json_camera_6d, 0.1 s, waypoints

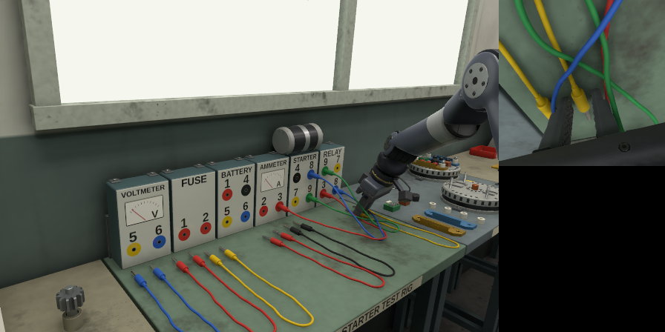R 310 129 1048, -31 78 55, -72 18 -67, 24. Base. Camera 423, 3 -96 -28
{"arm": {"position": [0.310, 0.129, 1.048], "rotation": [0.622, 0.598, -0.505, -0.720, 0.184, -0.669], "gripper": 0.024}, "base": [0.000, 0.000, 0.000]}

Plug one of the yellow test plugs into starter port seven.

{"arm": {"position": [0.310, 0.130, 1.049], "rotation": [0.623, 0.597, -0.506, -0.720, 0.184, -0.669], "gripper": 0.000}, "base": [0.000, 0.001, 0.000]}
